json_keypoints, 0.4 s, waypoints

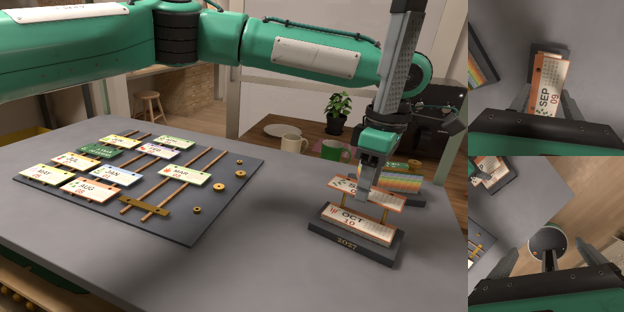R 498 -60 334, 0 0 -100, 0 -100 0, 110. L 726 125 114, -1 0 -100, -94 -35 1, 57. Base. Camera 269 -131 387, 48 76 -43, 86 -51 4
{"right": {"points": [497.8, -60.4, 454.2, 497.6, 4.6, 334.1, 497.6, -125.4, 334.2]}, "left": {"points": [726.6, 125.2, 233.6, 689.6, 111.6, 113.9, 761.6, 138.8, 113.3]}, "base": [0.0, 0.0, 0.000]}

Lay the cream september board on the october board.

{"right": {"points": [497.7, -60.1, 454.2, 497.5, 4.7, 334.1, 497.5, -125.3, 334.3]}, "left": {"points": [727.3, 124.5, 224.2, 695.5, 112.9, 104.5, 757.3, 136.2, 104.0]}, "base": [0.1, 0.0, 0.000]}
